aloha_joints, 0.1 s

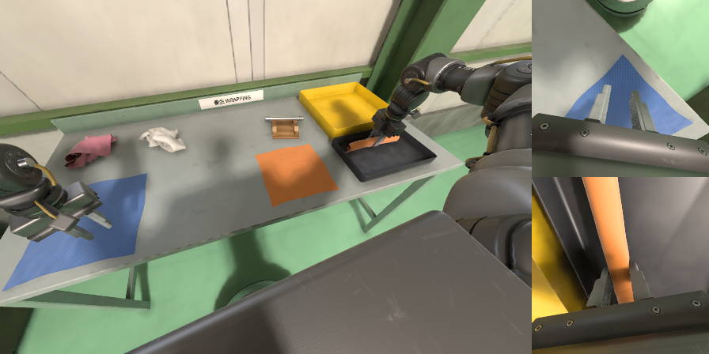R joints 111 66 -130 66 -67 16 5, 496 -672 29, 12 0 -99, -99 7 -12, 27. L joints 127 40 -127 130 -64 15 -161, 421 284 117, 0 0 -100, -42 91 0, 30. Torso joints 635. Base. Head -22 52. Camera 121 -29 524, 57 -23 -79, -37 -93 0
[2.221, 0.698, -2.211, 2.266, -1.119, 0.255, -2.811, 0.27, 1.936, 1.160, -2.270, 1.153, -1.167, 0.271, 0.085, 0.24, 0.635, 0.000, 0.000, 0.000, -0.380, 0.904]

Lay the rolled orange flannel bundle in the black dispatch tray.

[2.221, 0.701, -2.212, 2.268, -1.119, 0.253, -2.812, 0.28, 1.944, 1.172, -2.268, 1.174, -1.173, 0.258, 0.090, 0.00, 0.635, 0.000, 0.000, 0.000, -0.380, 0.904]
